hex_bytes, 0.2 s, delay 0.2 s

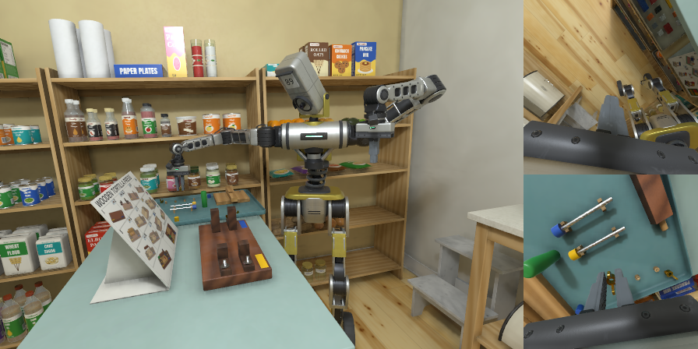R -441 339 1381, 0 100 0, -100 0 -1, 15. L 373 151 911, 0 100 0, -77 0 63, 0. Base. Camera 439, -1 20 98, 100 4 0

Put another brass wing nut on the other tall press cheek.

A2A70A8057F67E964BFFF800800800800800800FFF800800800
